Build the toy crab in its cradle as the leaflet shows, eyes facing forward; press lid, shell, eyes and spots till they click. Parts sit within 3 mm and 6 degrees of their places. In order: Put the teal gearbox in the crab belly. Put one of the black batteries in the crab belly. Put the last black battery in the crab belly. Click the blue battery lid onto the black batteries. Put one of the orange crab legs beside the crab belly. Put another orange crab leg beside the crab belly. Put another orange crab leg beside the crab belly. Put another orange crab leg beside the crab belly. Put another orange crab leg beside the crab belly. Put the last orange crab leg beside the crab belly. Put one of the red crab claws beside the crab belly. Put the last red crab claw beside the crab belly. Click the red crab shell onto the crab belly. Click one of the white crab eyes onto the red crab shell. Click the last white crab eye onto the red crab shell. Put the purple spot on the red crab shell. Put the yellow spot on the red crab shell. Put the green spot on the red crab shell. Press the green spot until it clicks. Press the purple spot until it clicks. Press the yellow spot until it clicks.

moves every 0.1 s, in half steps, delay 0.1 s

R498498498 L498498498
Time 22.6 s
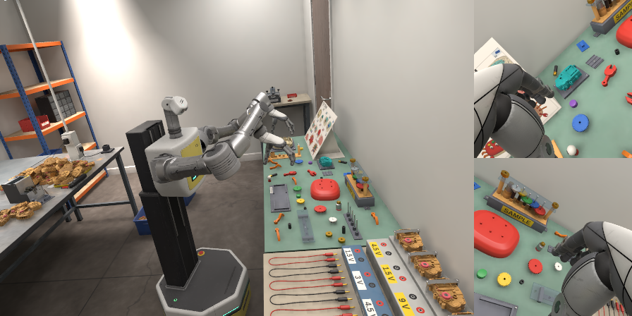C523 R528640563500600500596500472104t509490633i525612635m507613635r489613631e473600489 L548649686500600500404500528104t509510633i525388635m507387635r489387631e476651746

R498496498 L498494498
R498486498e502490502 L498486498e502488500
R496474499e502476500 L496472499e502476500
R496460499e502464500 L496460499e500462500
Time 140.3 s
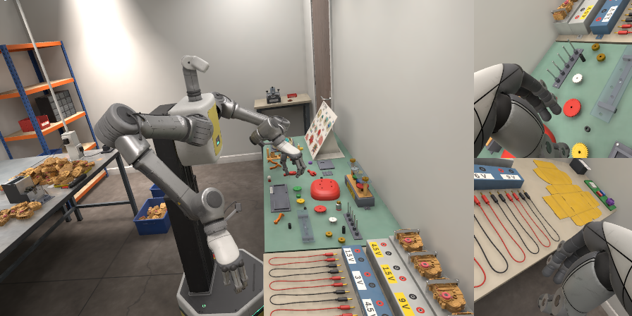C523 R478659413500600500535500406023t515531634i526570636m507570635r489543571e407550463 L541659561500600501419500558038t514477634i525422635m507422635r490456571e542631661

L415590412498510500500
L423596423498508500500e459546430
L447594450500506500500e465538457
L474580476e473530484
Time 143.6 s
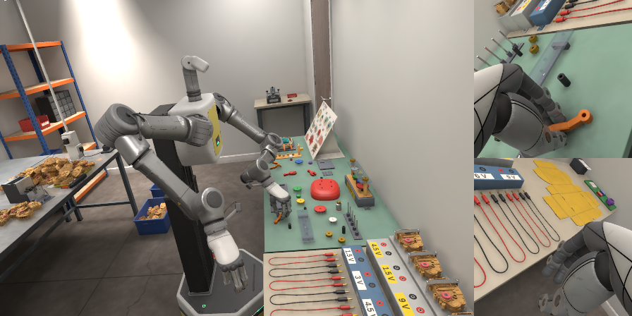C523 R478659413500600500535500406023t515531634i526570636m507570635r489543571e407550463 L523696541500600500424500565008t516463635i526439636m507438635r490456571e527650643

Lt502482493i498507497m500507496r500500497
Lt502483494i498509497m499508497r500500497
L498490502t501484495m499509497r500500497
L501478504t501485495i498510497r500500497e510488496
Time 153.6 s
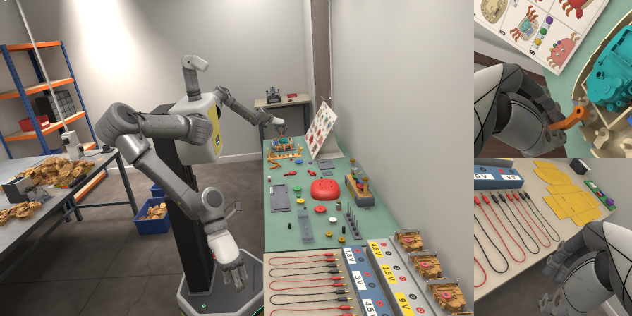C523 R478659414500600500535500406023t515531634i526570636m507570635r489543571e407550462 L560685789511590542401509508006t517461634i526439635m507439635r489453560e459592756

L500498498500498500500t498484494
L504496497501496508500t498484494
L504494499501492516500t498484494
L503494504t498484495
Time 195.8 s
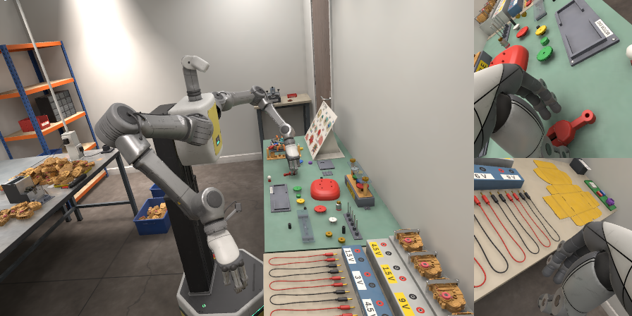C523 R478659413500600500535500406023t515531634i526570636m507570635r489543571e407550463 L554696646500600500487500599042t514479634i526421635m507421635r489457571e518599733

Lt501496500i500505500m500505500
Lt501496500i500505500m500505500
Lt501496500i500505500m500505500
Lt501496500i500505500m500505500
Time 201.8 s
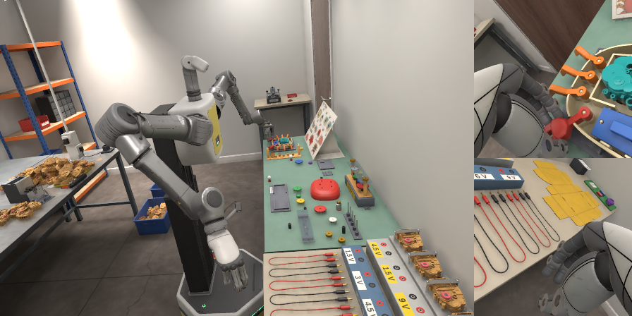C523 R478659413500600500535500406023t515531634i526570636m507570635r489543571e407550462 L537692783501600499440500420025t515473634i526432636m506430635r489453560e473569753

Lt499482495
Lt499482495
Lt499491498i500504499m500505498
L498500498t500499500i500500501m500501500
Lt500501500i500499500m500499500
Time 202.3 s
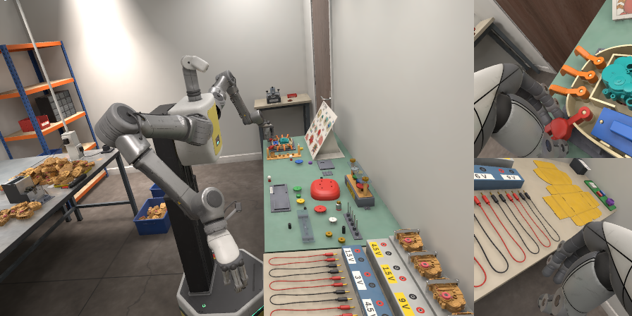C523 R478659413500600500535500406023t515531634i526570636m507570635r489543571e407550462 L537691783502600499440500420026t515473634i526432636m506430635r489453560e473569753

hold
L498496500t500500499i500499499m500499499
L498494500t500501500i500498500m500499500
L498486500t499504500i500495500m500494500
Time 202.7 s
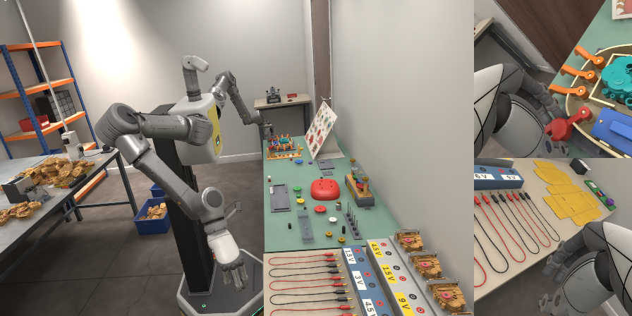C523 R478659414500600500535500406023t515531634i526570636m507570635r489543571e407550462 L537691783501600499440500420030t514475634i526430636m506428635r489453560e472569753

L498476500t499505500i500491500m500493500r500502505
L499460496t500503500i500493500r500503507
L500444486500502500500t500499500r500503507
L506436463500506500500r500501506
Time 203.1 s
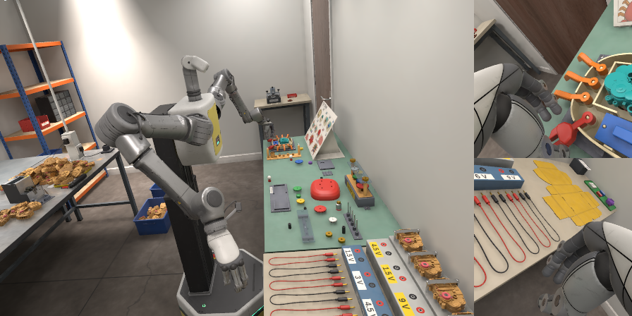C523 R478659414500600500535500406023t515531634i526570636m507570635r489543571e407550463 L537686783501600499440500420041t514479634i526422636m506421635r489456566e470567753

L515438429500512500500
L524454395500518500500
L528476372500522500500r500500501
L531494363500522500500
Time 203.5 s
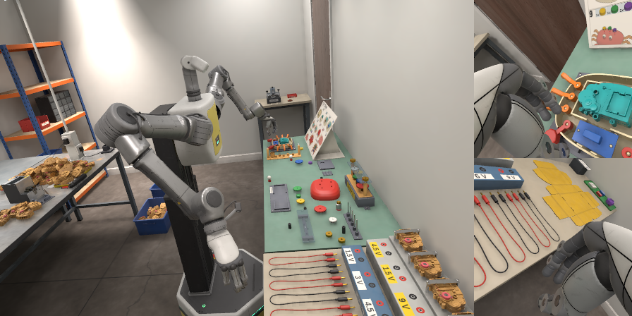C523 R478659413500600500535500406023t515531634i526570636m507570635r489543571e407550462 L541675767502600499433501426040t514477634i526421636m506421635r489456571e463560752

L533500361500524500500
L533500361498524500500
L531500362498524502500
L531500362498524500500
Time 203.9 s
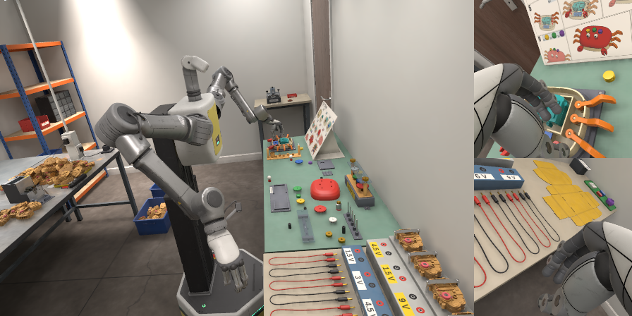C523 R478659413500600500535500406023t515531634i526570636m507570635r489543571e407550462 L549675734501600500420500440040t514477634i526421636m506421635r489457571e471565752

L531500362500524500500e573532490
L531500362500522500500e585534485
L533498361500522500500e588534482
L531500362498524500500e593536473
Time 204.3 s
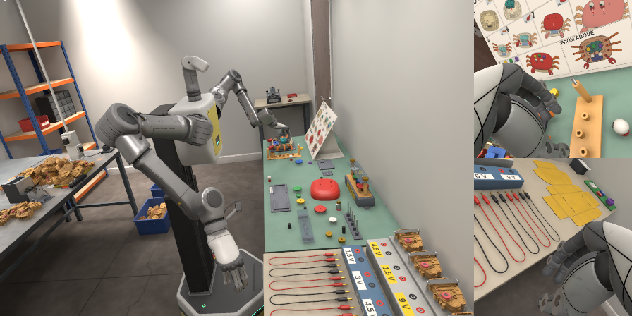C523 R478659413500600500535500406023t515531634i526570636m507570635r489543571e407550463 L556675706501600500412501453040t514477634i526421636m506421635r489457571e488572749

L531500362498524500500
L529500362500524500500
L531498362500524500500e605536445
L531498362500522500500e607534433
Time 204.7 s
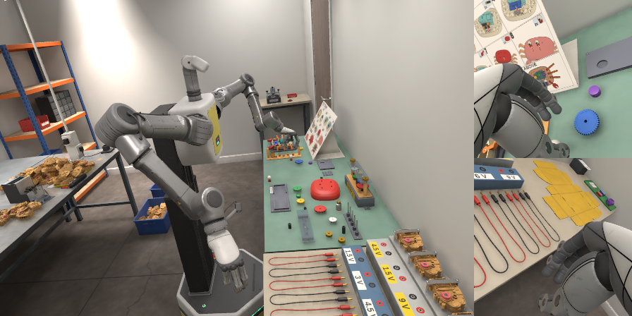C523 R478659413500600500535500406023t515531634i526570636m507570635r489543571e407550463 L562675677500600500405500469040t514477634i526421636m506421635r489457571e509580740

L531498362500522500500e604532425
L531500363500524500500e596530418
L531498363500524500500e591522409
L531498363498524500500e584522404
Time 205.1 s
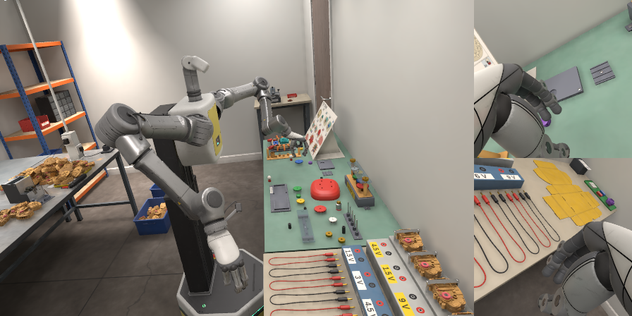C523 R478659413500600500535500406023t515531634i526570636m507570635r489543571e407550463 L569675648500600500401500485040t514477634i526421636m506421635r489457571e529585723

L531498362498522498500e577516399
L531498363498524498500e569512396
L531498363500524498500e560512393
L531502363500524500500e552518391
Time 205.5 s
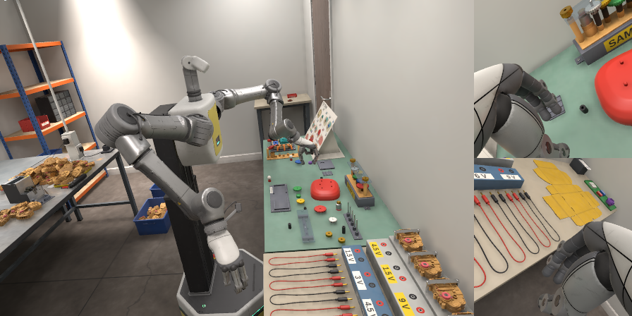C523 R478659413500600500535500406023t515531634i526570636m507570635r489543571e407550463 L575675623500600500400500500040t514477634i526421636m506421635r489457571e541588707

L531512363500522500500e545522386
L528526372498522498500e535526389
L526536384498520498500
L519534416498514498500
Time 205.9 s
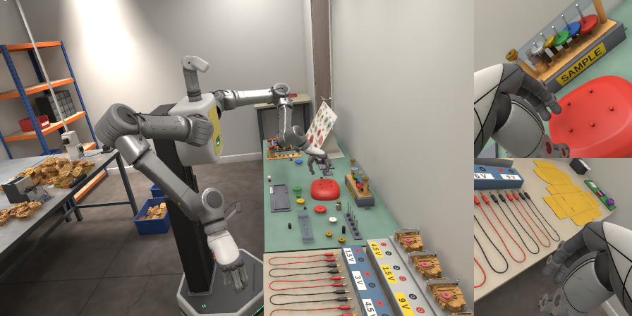C523 R478659413500600500535500406023t515531634i526570636m507570635r489543571e407550463 L582680593499600501401499517040t514477634i526421636m506421635r489456571e551593679

L511520452498508498500
L505506481498504498500
L501500496
hold
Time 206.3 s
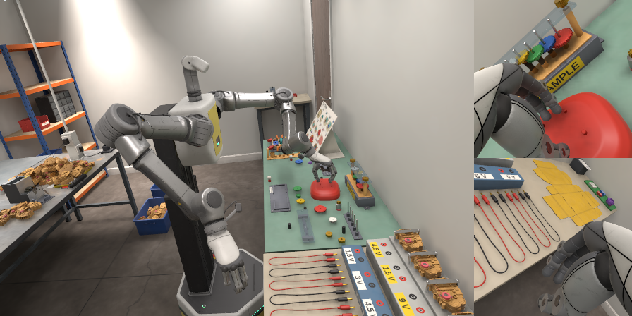C523 R478659413500600500535500406023t515531634i526570636m507570635r489543571e407550463 L584683585500600501402500521040t514477634i526421636m506421635r489456571e552596673

hold
hold
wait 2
L497498507
hold
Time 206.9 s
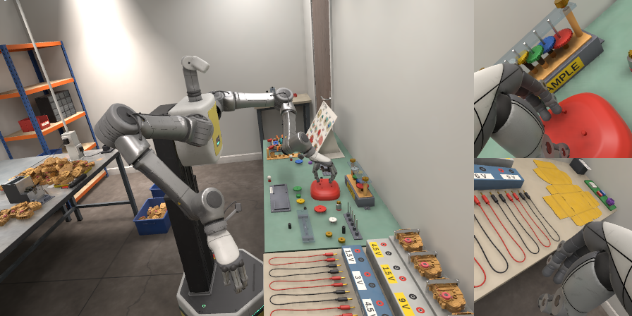C523 R478659413500600500535500406023t515531634i526570636m507570635r489543571e407550463 L584683585500600500402500521040t514477634i526421636m506421635r489456571e552597673

hold
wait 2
Lt499507501i500489499m501496500r500500501
Lt496527500i500470495m501480498r499499514
Lt493547492i500452487m500461493r498475542
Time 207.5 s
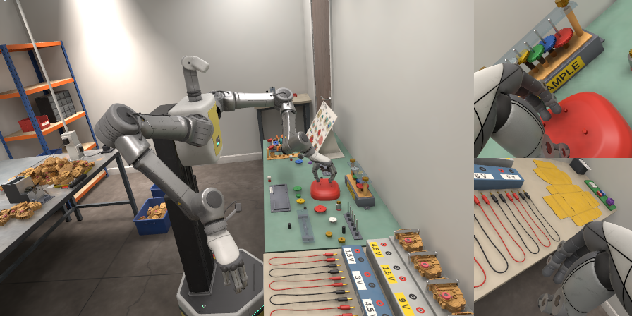C523 R478659413500600500535500406023t515531634i526570636m507570635r489543571e407550463 L584683586500600500402500521048t513481635i526415635m507419635r489457572e552597674

Lt494549484i499451479m500449482r497426545
Lt496536481m499458480r499410524
Li499484488r502432497
Lm500490492
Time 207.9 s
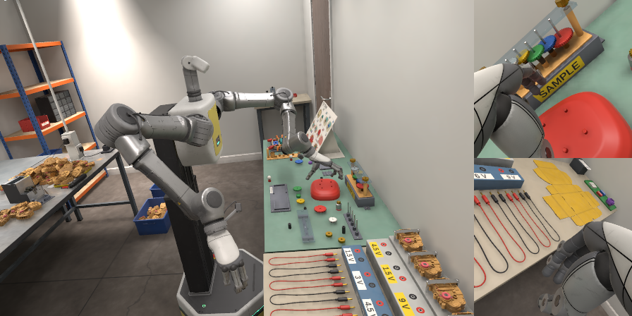C523 R478659413500600500535500406023t515531634i526570636m507570635r489543571e407550463 L584683586500600500402500521104t506534620i525361615m507363617r487378620e552597674

Lt500503497r501487491
Lt500501498
L498500502
L498504500
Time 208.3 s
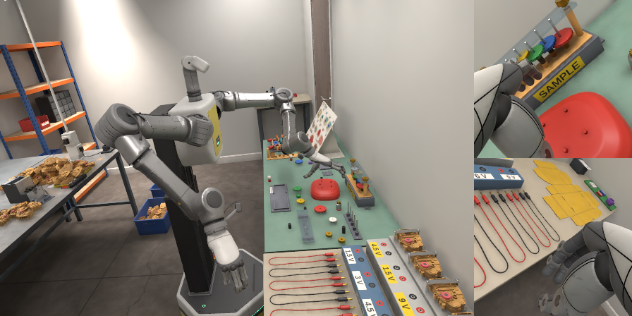C523 R478659413500600500535500406023t515531634i526570636m507570635r489543571e407550463 L584683586500600500402500521104t506539615i525358612m507357612r488358609e552597674

L500512500
L500522500500502500500
L500532502e498518490
L500538502
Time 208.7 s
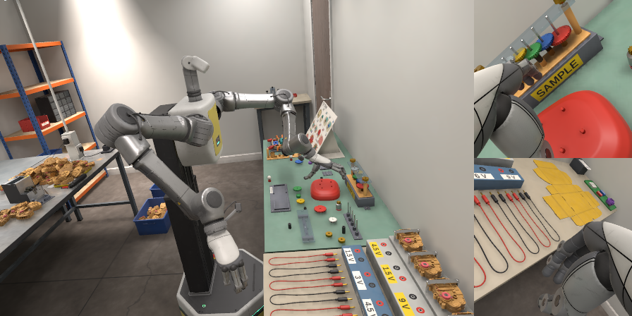C523 R478659413500600500535500406023t515531634i526570636m507570635r489543571e407550463 L584686586500600500402500522104t506539615i525358612m507357612r488357608e552599673

L498540502
L496540503
L498532502
L500524502
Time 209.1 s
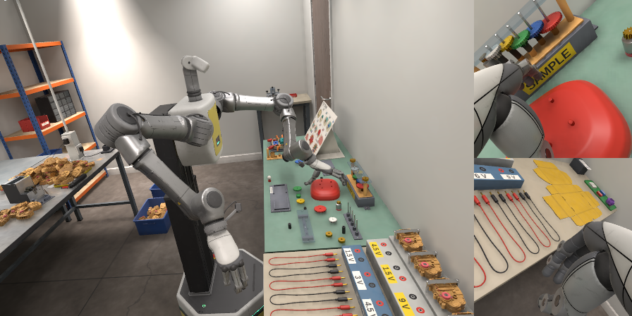C523 R478659413500600500535500406023t515531634i526570636m507570635r489543571e407550463 L584695586500600501402500522104t506539615i525358612m507357612r488357608e551606671

L498516502
L498508502
hold
L498500500
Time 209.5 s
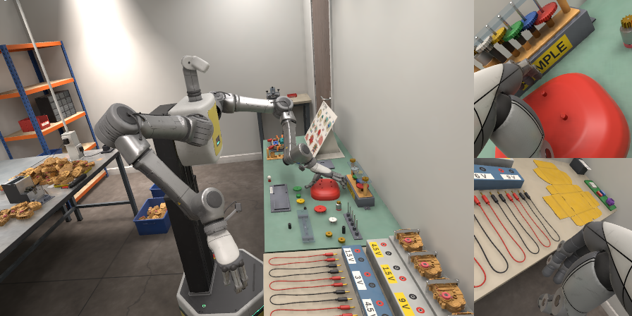C523 R478659413500600500535500406023t515531634i526570636m507570635r489543571e407550463 L584698586500600500402500522104t506539615i525358612m507357612r488357608e550608671

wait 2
L498498502t500501499
Lt500501500i500503503m500503503r500503503
Lt500499500i500505505m500505505r500505505
Lt500499500i500505505
Lt500500499i500505505m500505505r500504504
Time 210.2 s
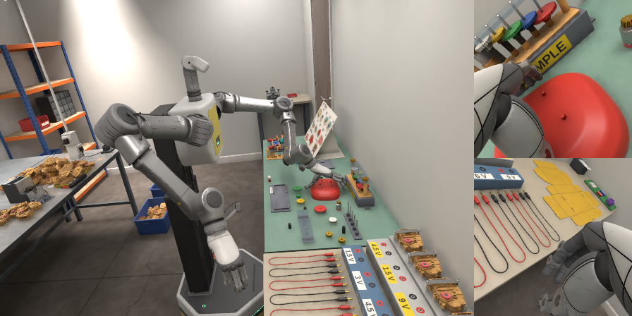C523 R478659413500600500535500406023t515531634i526570636m507570635r489543571e407550463 L584698586500600500402500522104t506539615i525361616m507361616r488361612e550608671

Lt500501499i500505504m500505504r500504504
Li500505505m500505505r500504504
Li500505504m500505504r500504504
Li500505504m500504504r500505504
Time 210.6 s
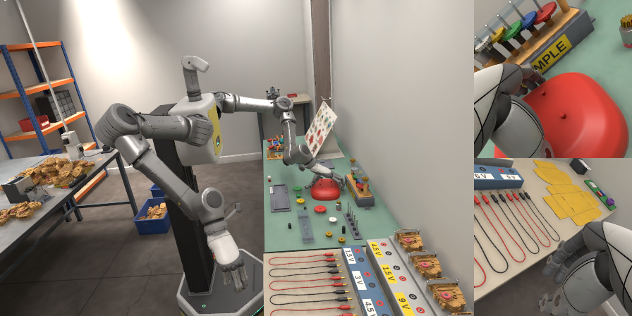C523 R478659413500600500535500406023t515531634i526570636m507570635r489543571e407550463 L584698586500600500402500522104t506538615i525367621m507367621r488365617e550608671

Li500506504m500505504r500505504
Li500505504m500505504r500505504
Li500501501m500505504r500505504
Lt499491506i500505502m500502500r500506504
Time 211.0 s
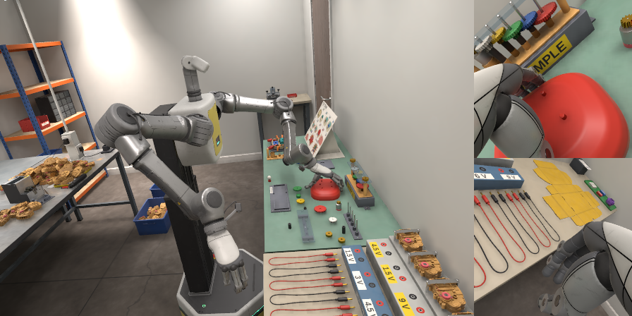C523 R478659413500600500535500406023t515531634i526570636m507570635r489543571e407550463 L584698586500600500402500522104t506539615i525372625m507371625r489371621e550608671

Lt498480512i500512503m500505500
Lt497469516i499520506m500509501r500505502
Lt497472514m500511502r500507502
Lt497472512i499523508m500514504r500508503
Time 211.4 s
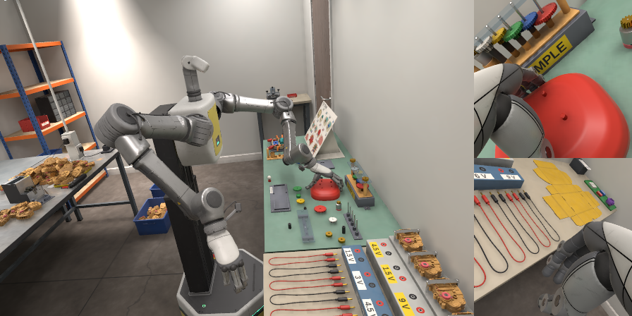C523 R478659413500600500535500406023t515531634i526570636m507570635r489543571e407550463 L584698586500600500402500522104t506532621i525374626m507372625r489374624e550607671

Lt496481506i499521507m500513504
Lt496484505
Lt495484505i499520506
Lt495484505i499521507m500513503r500508503
